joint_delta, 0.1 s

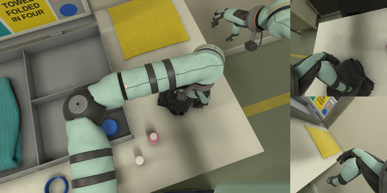R joints 102 55 -63 82 95 -63 36, 708 -91 106, 14 10 -99, 81 57 17, 51, tips 12 7 105, 18 71 105, 3 71 105. L joints 109 40 -73 95 131 -107 -2, 517 35 37, 23 49 -84, 35 76 54, 69, tips 12 2 104, 18 -80 105, 3 -81 105. Torso joints 96. Base. Camera 283 148 666, 37 2 -93, -6 -100 -5

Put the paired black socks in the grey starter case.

R500500500500500500500499t500500500i500500500m500500500 L495502503499499502495494t500496500i500502500m500501500 B500500500
